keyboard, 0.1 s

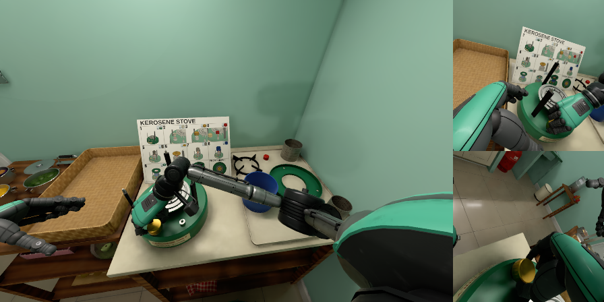R -211 474 228, -11 99 13, -78 -1 -63, 24, tips 14 20 125, 15 74 126, 6 43 74, -10 40 66, -22 39 59. L -349 339 168, 79 59 18, 29 -10 -95, 96, tips 15 12 123, 21 -106 124, 4 -106 125, -13 -107 122, -28 -104 102. Base. Head -23 35. Camera 580, 2 61 79, 100 -2 0

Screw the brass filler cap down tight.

R> a1 e1 x17 thumb 0 8 -2 index 0 -9 -2 middle 0 0 -2 ring 0 0 -2 little 1 0 -2
